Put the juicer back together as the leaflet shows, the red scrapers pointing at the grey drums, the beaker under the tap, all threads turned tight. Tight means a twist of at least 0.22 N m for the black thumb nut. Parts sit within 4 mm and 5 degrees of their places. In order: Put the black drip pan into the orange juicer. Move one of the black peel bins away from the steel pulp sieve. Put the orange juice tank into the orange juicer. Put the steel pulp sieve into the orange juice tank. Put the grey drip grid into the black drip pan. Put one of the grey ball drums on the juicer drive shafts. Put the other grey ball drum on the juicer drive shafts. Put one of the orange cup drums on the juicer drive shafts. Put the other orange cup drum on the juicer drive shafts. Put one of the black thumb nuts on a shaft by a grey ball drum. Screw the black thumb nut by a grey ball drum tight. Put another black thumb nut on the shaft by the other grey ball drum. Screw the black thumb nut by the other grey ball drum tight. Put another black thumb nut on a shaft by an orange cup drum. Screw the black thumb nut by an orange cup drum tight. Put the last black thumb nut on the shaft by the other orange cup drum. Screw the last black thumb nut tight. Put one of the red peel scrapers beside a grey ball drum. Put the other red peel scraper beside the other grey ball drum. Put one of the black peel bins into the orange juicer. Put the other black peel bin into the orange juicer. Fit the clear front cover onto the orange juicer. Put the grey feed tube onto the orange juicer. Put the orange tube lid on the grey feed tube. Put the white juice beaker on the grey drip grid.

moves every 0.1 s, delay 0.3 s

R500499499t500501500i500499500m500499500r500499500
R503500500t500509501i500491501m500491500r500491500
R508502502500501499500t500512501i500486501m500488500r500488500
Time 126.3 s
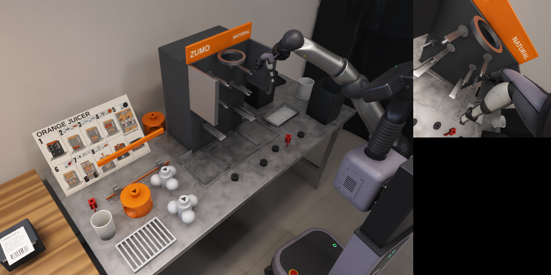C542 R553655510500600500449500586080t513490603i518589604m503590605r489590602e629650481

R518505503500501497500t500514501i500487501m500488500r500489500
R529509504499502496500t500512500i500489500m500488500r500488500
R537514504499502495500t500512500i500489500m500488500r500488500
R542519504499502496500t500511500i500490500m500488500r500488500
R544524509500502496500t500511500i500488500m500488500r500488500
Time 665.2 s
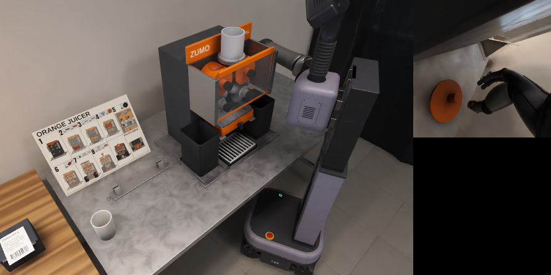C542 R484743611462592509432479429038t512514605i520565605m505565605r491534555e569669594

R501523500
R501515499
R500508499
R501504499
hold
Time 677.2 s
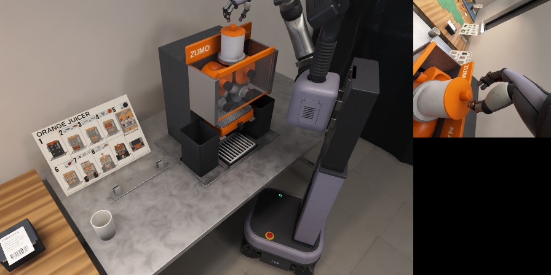C542 R522603523477594525405485473035t513515605i520562605m505563605r491534555e584613569

hold
hold
hold
hold
hold
hold
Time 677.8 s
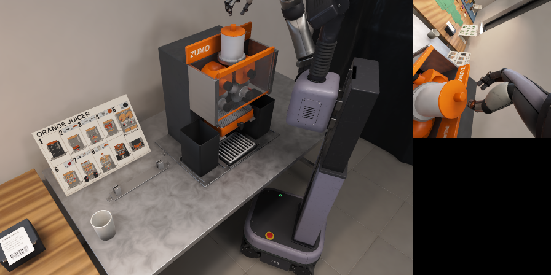C542 R523598522477594526405484473034t513515605i520562605m505563605r491534555e584611564

R499500498
hold
hold
R500500499
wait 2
B500502500
B499508499
B498518498
B498528497
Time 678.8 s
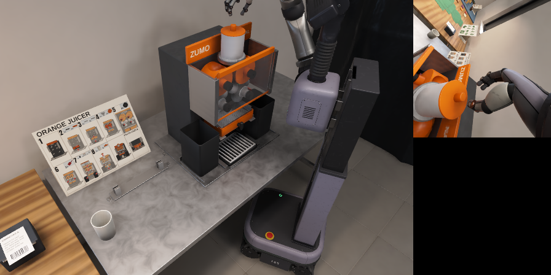C542 R523599522477594526405484473034t513515605i520562605m505563605r491534555e584611564

B497537496
B496546495
B495553494
B495559493
B495563492
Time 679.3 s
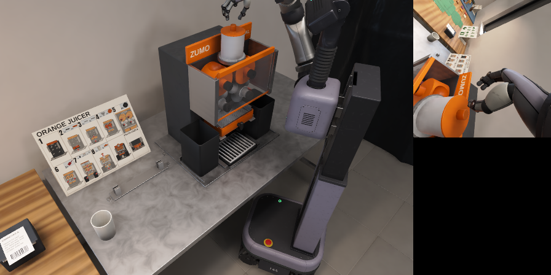C542 R519599510478594526405484474034t513515605i520562605m505563605r491534555e581611554

B495567492
B495569492
B494569492
B494567492
B495564493
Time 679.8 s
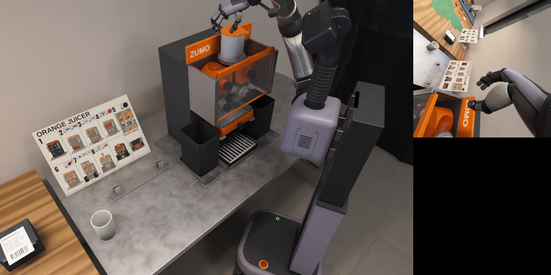C542 R509599481478594526404484477034t513515605i520562605m505563605r491534555e573611524

B495560493
R499500501 B495555494
B496548495
B497540496
B498531496
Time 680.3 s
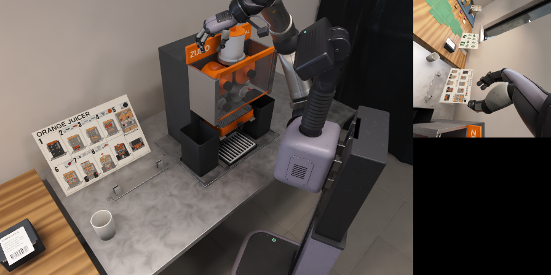C542 R498599450479594527403484479034t513515605i520562605m505563605r491534555e563611491

B498522497
B499511499
B499505499
B499508499
B497518498
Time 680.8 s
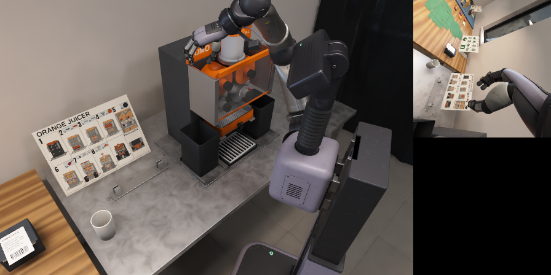C542 R492599435479594528403485481034t513515605i520562605m505563605r491534555e557611473

B495529497
B493538496
B492546495
B491553494
B490559493
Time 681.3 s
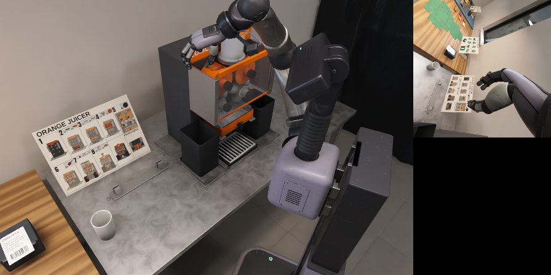C542 R489599428480594527403484481034t513515605i520562605m505563605r491534555e555611465

B490563493
B489566493
B489568492
B489568492
B489567493
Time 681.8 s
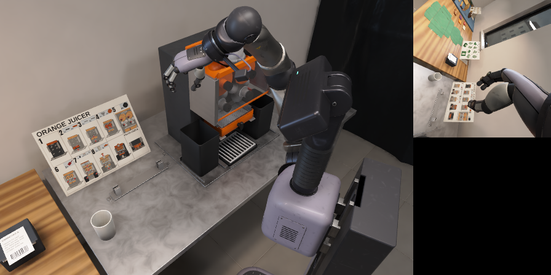C542 R481599400480594528403484484034t513515605i520562605m505563605r491534555e547611438

B489564493
B490559493
B491553494
B492547495
B494539496
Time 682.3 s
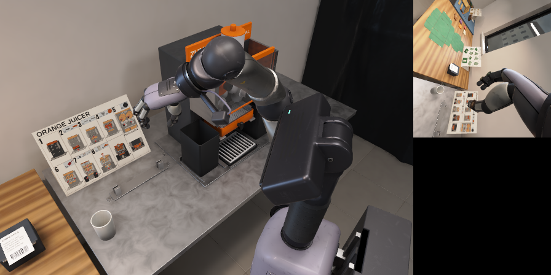C542 R469599367481594529402484486034t513515605i520562605m505563605r491534555e537611404

B495530497
B497520498
B498510499
hold
hold
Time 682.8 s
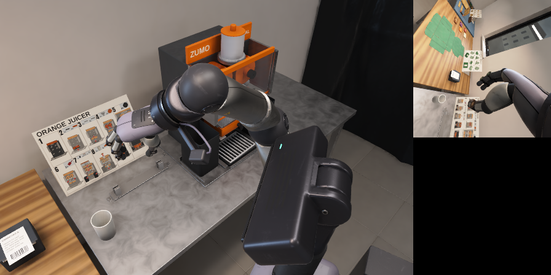C542 R462599348482594529402485488034t513515605i520562605m505563605r491534555e530611382

hold
hold
hold
hold
hold
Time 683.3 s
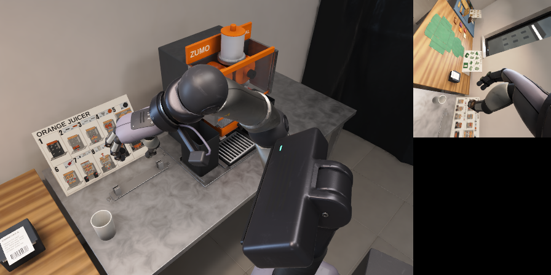C542 R462599348481594529402484488034t513515605i520562605m505563605r491534555e529611380

R500497500497502503500t500496500i500505500m500505500
R500494501494505506500t500487500i500514500m500513500
R498496506489511511500t500480500i500521500m500520500
R494503511485516515500t500478498i500521499m500522500
R487519517481520516500
